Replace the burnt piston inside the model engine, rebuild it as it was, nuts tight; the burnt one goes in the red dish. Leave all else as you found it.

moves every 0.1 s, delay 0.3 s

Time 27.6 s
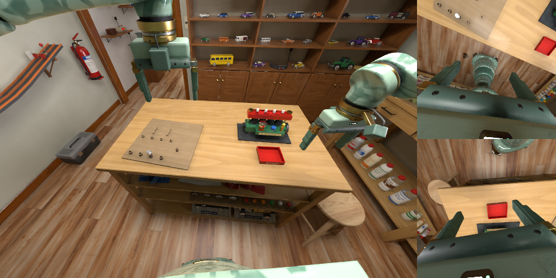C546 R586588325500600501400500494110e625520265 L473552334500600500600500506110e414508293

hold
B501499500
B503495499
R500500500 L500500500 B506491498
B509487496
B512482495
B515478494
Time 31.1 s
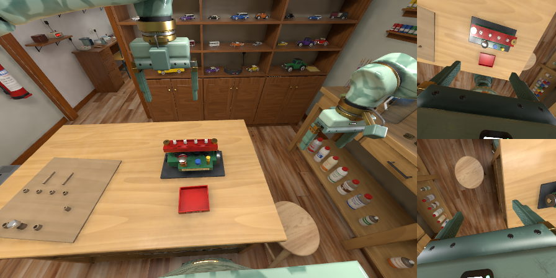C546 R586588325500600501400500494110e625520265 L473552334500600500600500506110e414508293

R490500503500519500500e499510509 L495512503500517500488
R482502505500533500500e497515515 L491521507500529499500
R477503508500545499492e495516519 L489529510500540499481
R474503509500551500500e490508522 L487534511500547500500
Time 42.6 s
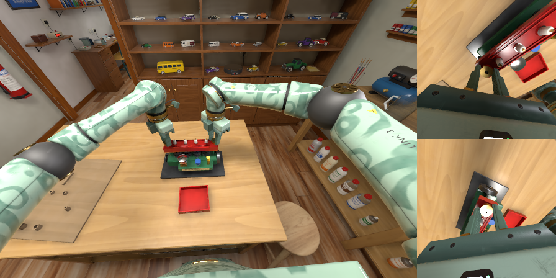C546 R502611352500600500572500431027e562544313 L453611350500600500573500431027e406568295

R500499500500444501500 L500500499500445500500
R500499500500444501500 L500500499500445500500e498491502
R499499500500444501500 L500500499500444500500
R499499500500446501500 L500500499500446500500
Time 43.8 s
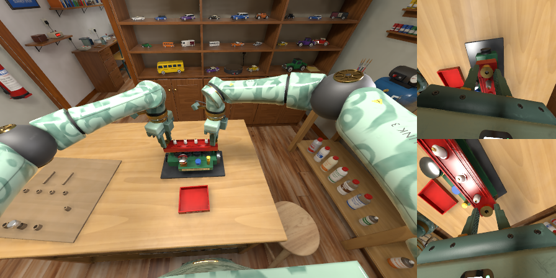C546 R502611352500600501532499595034e560538313 L453612349500600500532500595034e403557296

R500484499500550500500 L500484499500550500500e502502501
R500495499500554500500 L500494499500554500500e503508500
R500500500500555500500 L500500500500555500500e504512499
R500500500499556500500 L500501500500556501500
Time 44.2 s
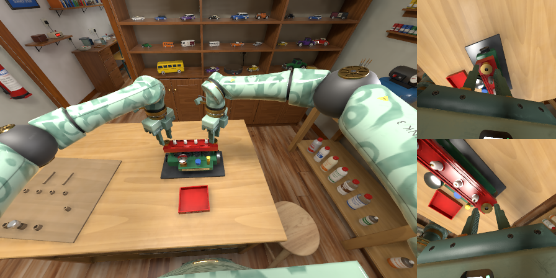C546 R502606352500600501558500581034e561536313 L453607350500600500558500581034e403557296

R500500499499556500500e501510501 L501500499500556501500
R501500499500556499500 L501499499500556500500
R501500499500556499500 L500499499500555500500
R500500500500556500500 L499500500500556500500e506513498
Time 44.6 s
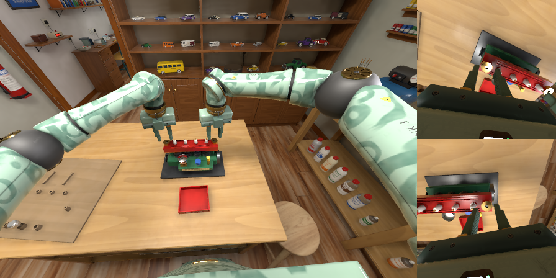C546 R502605352499600500599501512034e562538313 L453606350500600500599500512034e404561296

R500503499500556500500 L500504500500556500500
R500507499500555499500 L501507500500555500500
R500509499500555499500 L500509499500555500500e508519497
R500509500500556500500 L500509499500556500500e509520496
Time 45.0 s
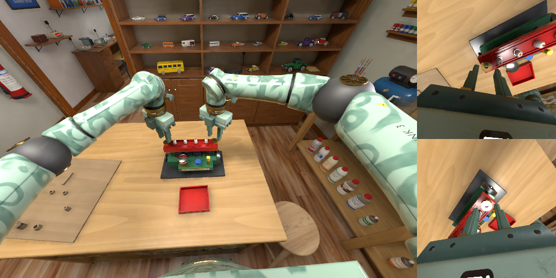C546 R502605352499600500574501433034e563541313 L453606350500600500574500433034e406566295

R500508500500556500500 L500509499500556500500
R500508499500554500500 L500507500501553501500e504509497
R500505499500545500500 L500505499501545501500e502505498
R500501499500533500466 L500501499500533500466e503504498
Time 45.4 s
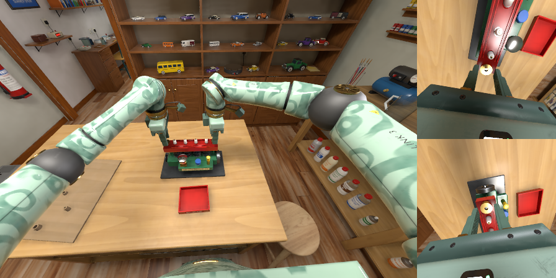C546 R502608352500600501499501400034e563546313 L453609349500600500499500400034e410574294

R500500499500518500500 L500500500500518500500
L500500500500506500500
hold
R500500499500500500500
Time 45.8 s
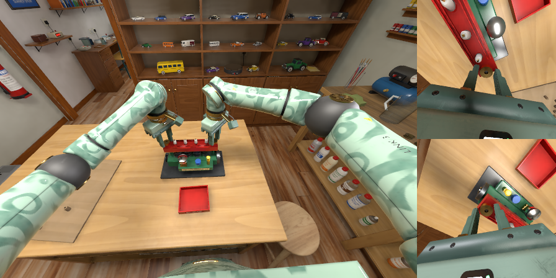C546 R502610352499600501436500423026e563551313 L453612349500600500437500423027e412577293

hold
hold
R500500499500480500500 L500500500500480500500
R500500499500459500500 L500499500500459500500
R500500499500448500500 L500499500500449500500
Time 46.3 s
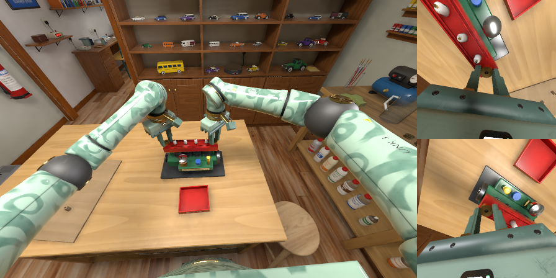C546 R502611352499600501432500426026e563551313 L453612350500600500433500426026e412578293

R500500499500446500500 L500499500500446500500e494492502
R500500499500445500500 L500499499500445500500
R500500499500444500500 L500499499500445501500
R500500500500444500500 L500499499500444501500
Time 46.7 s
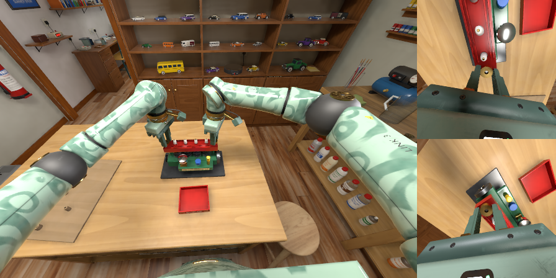C546 R502611352499600501476500403026e563549313 L453612350500600500476500403026e410574294

R500500500500444500500 L500499499500444500500e495491501
R500500500500444500500 L500499499500444500500
R500499500500444501500 L500499499500444500500
R500499500500444501500 L500499499500444500500
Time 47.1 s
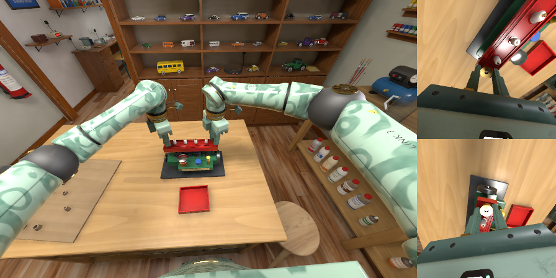C546 R502610352500600500556500417026e562545313 L453611350499600500557500417026e407570295

R500499500501444501500 L500499499500445500500e496492501
R500499500501444501500 L500500499500445500500
R500499500501444501500 L500500499500444500500
R499499500500444501500 L500500499500443500500
